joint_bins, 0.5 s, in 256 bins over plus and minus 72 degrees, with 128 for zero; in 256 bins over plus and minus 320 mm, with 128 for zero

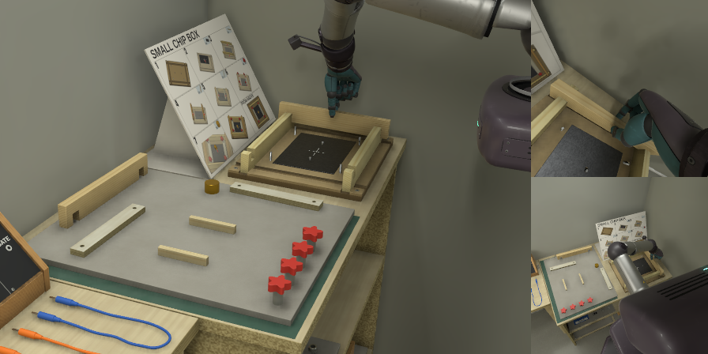R joints -2 80 -59 83 56 30 29, 507 -381 78, -1 6 -100, 0 -100 -6, 5, tips 15 33 124, 15 61 125, 7 45 63, -10 43 56, -22 42 51. Torso joints 844. Base. Camera 134 1229 630, 29 -87 -41, -94 -34 4

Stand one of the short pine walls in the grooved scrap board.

127 131 129 128 128 125 130 0 128 128 128 128 128 128 128 128 128 128 128 128 128 128 128 128 128 128 128
